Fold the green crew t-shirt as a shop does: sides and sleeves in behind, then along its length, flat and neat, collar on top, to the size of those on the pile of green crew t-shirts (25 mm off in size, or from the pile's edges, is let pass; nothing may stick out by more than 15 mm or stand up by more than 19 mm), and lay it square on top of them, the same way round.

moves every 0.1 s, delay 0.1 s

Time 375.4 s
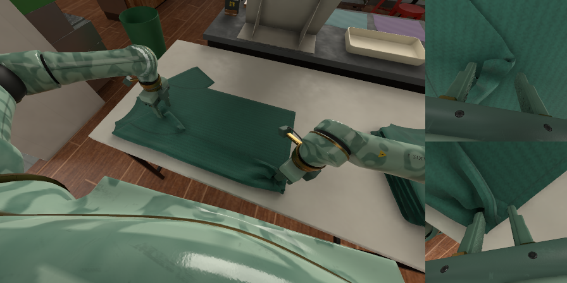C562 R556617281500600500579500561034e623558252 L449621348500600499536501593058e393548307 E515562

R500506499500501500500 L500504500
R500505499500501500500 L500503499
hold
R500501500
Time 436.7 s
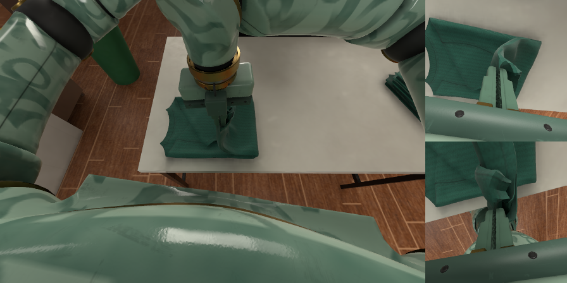C566 R504572293510600500600490499003e571526301 L501572347510599499599490499004e433538318 E508566

R499500499500500499500 L500500499
R497504499 L497504500
R494508500501500499500 L495508500500500499500
R492511500501500499500 L493511500
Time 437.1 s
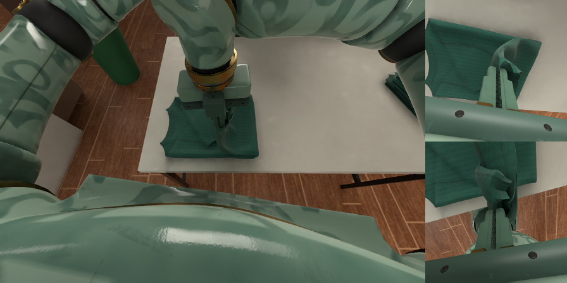C566 R503573293511599500599489499003e569526301 L500574347511599500599489499004e431540318 E508566

R491513500500500498500 L491514499500500498500
R490515500500500498500 L490515500500500498500
R488516500500500498500 L489516500500500498500
R487518500500500498500 L489518499500500498500
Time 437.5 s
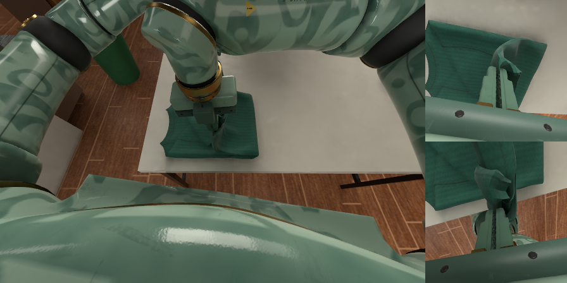C566 R498580293514599500599486499003e563529302 L496580347514599500599486499004e426546317 E508566

R487519499500500498500 L488520499500500497500
R486520499501500498500 L487520500
R485521500501500498500 L486521500500500498500
R485522500500500498500 L485522499500500498500
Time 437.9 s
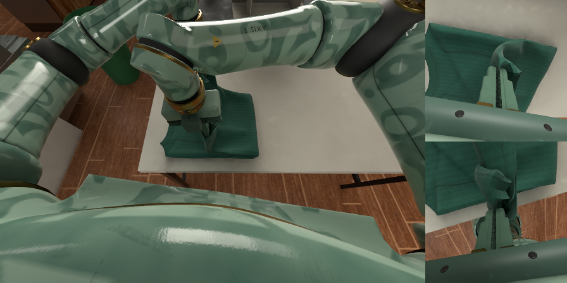C566 R492589293517598500598483499003e555534302 L491589347517599500599483499004e420554314 E508566

R485523500500500498500 L485523499501500497500
R485522500500500498500 L485523500
R485522500500500498500 L486522500500500498500
R486522500501500498500 L487522500500500498500
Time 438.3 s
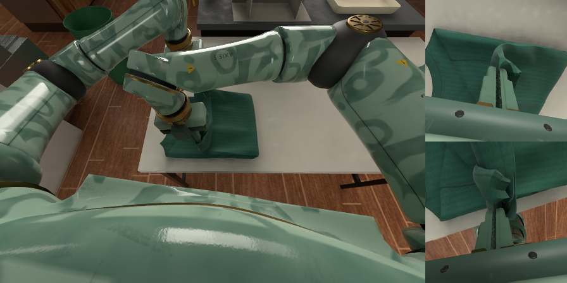C566 R486598294521598500598479499003e547539301 L485599347520598500598480499004e414561309 E508566

R487521500501500498500 L487522499500500498500
R488519501 L488520499500500498500e491517488
R489519500500500499500 L489519499500500498500
R491518500500500499500 L491518499
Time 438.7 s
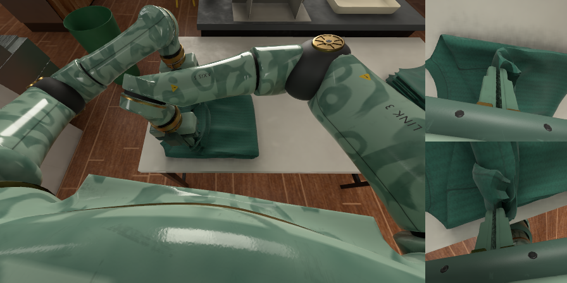C566 R480608294523597500597477499003e540544299 L479609347523597500597477499004e410568304 E508566

R492516500500500498500e489513495 L493516499501500498500
R493513500 L494514500
R495512499 L495512500
R497510499 L497509500
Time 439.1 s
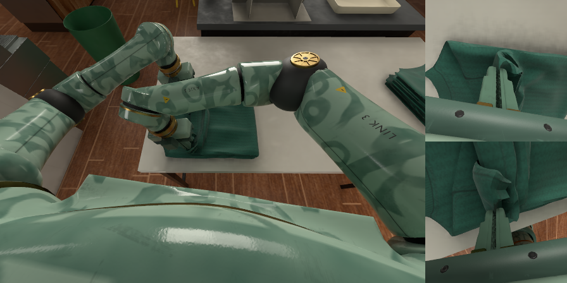C566 R478613294525597500597475499003e536548297 L477615347525597500597475498004e408572301 E508566

R498508500 L498507500
L499504499
L499501499
hold
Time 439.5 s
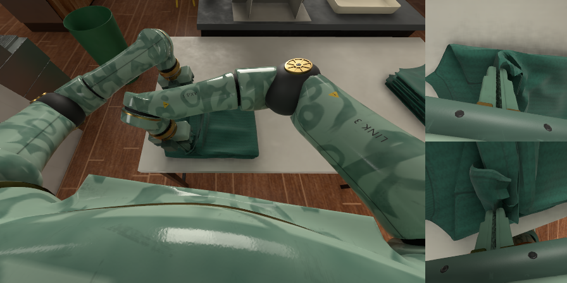C566 R477616294524597500597476499003e536550296 L476617347524597501597476498004e408573301 E508566

hold
R500501499500500501510 L500500500499500501510
R499501499500500503511 L499501500499500503500
R498501500500500504500 L498501499500500504500
R497501500500500504507 L497500499500500504507
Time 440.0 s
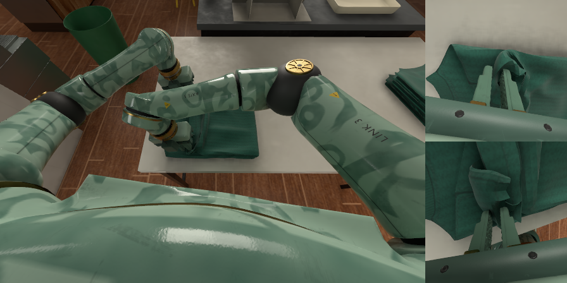C566 R477616294522598500598478499014e537551297 L476617347522598500598478499014e409572301 E508566

R496501500500500503500 L496500499500500504500
R496501500500500503507 L496501500500500503508
R496501500500500504500 L496501499500500503500
R495501500500500504500 L495501499499500504500
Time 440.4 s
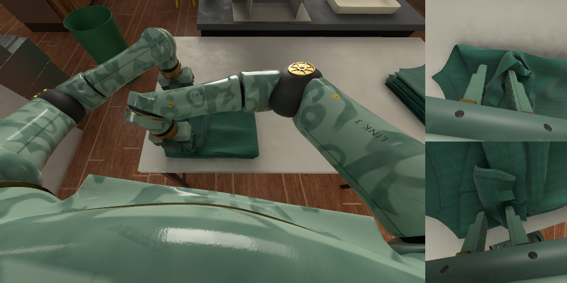C566 R475616294517599500599483499028e538552297 L474617347517599500599483499029e409571302 E508566

R494501500500500504500 L495500499499500505500
R492501500500500505500 L493500500500500506500
R491501500500500506500 L492500500501500506500
R490501501500500506500 L491501499500500506500
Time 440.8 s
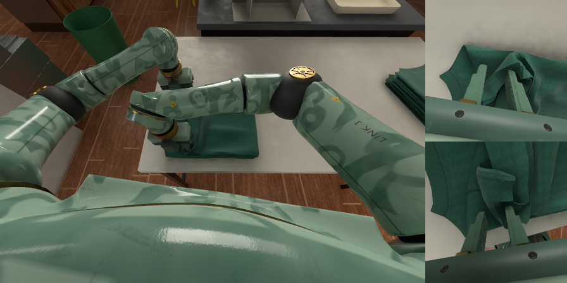C566 R472617294510599500599490499028e539554296 L471618347509600499600491499029e409570303 E508566

R489501501500500506500 L490501499500500506500
R488500501500500506500 L489501499500500506500
R488500500501500506500 L489500499500500506500
R488500500501500506500 L489499499500500506500
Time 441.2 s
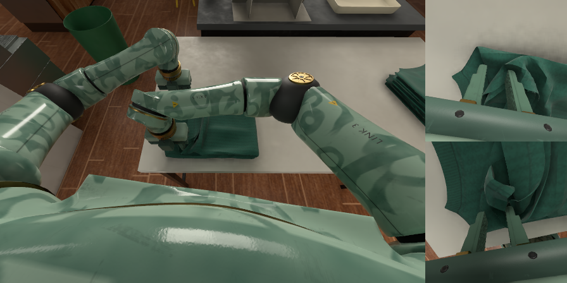C566 R467617295500600500600500499028e539557296 L466618347500600500600500499029e409568304 E508566

R488500500500500506500 L489500498500500505500
R488500501500500506500 L489500499500500505500
R487500501500500506500 L488500499500500505500
R486500500500500506500 L487499499500500505500
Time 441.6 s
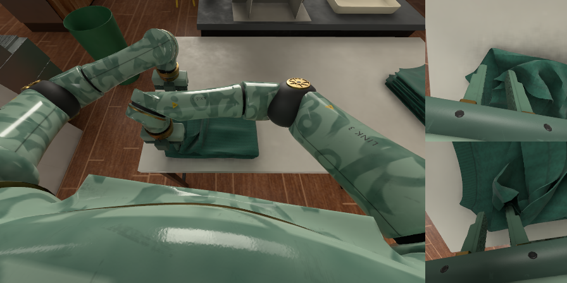C566 R462617295493600500600507499028e539559295 L462619346493600500600507499029e407566304 E508566

R487500500500500505500 L488499499500500505500
R487500500501500505497 L488499499500500505497
R488500500501500506497 L489500499500500505500
R488499500500500506500 L489499499500500505500
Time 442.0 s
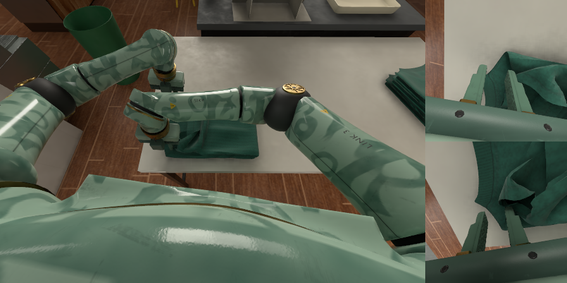C566 R457618295485599500599515499025e538562293 L457618346486599500599514499026e406565304 E508566

R490497500500500505500 L490497500500500505500
R490495500500500505500 L490494500500500504500
R492491500500500505500 L492491499500499504500
R494489500500500505500 L494489499500500505500
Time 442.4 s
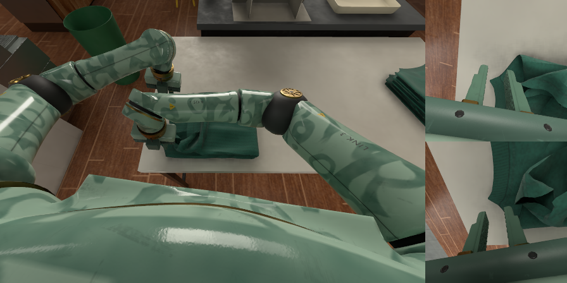C566 R452616296478597500597522499025e538563293 L453617346480598500598520499026e405562305 E508566

R498488500 L498488499
R501486499 L501486499
R502484499 L502485498
R504483499 L504483499
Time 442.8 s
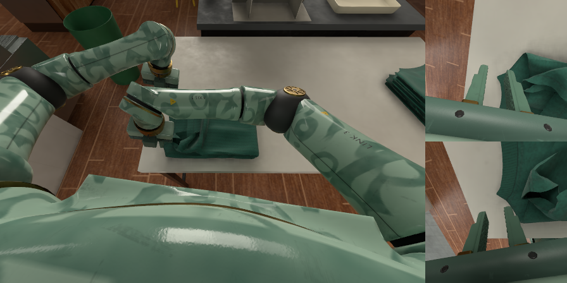C566 R451611296474597500597526499025e539561294 L452612346476597500597524499026e405558306 E508566

R506482500 L507481498
R508481500 L509481498
R506488499 L506488498
L502495499
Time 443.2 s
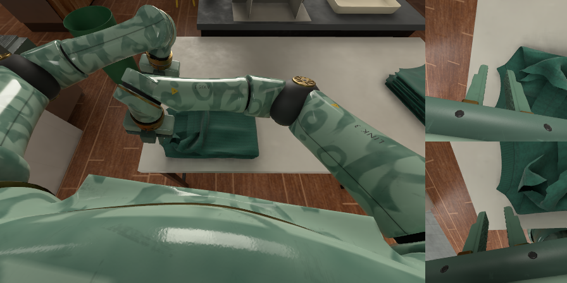C566 R454603296474597500597526499025e541557296 L455604345476597500597524499026e406553308 E508566

hold
hold
R506498500 L500499499501497500503
R512497501500500501500 L500498499501495499500
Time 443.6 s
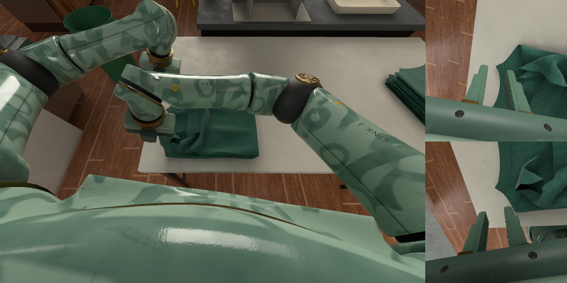C566 R454603296474597500597526499025e542557296 L455604345476597500597524499026e406553308 E508566

R515497502e517505502 L501497500501494499500
R516497501500500502497 L501497500501493499503
R519497501500500502500 L501497499502492499500
R521497501500500502500 L501497498502492498500
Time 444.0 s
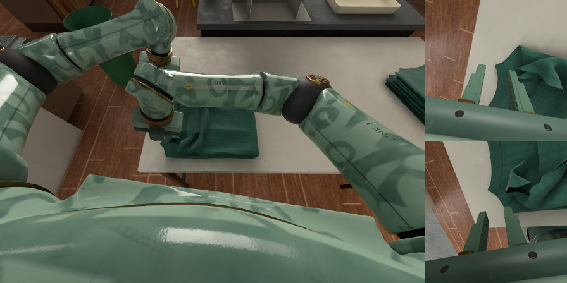C566 R461602296472596500596528499022e550558297 L455603345477597499597523509032e405552308 E508566

R522497502 L502497498502491498500
R523498502500500502497 L502496498502490498505
R525498503500500502500 L502496498502490498500
R526498503500500502500 L502497498502489498503
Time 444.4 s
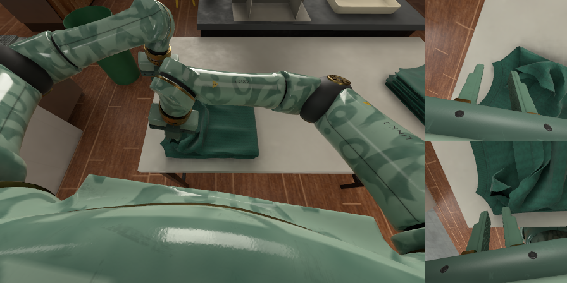C566 R472601298469595501595531499019e561560298 L456602345480598499595519525037e404551308 E508566

R527498503500500502500 L503497497502488498500
R527499503500500502495 L503497497502488498504e499500499
R528499504500500502500 L503497497502488498500
R528499504500500503500 L504498496502487498503
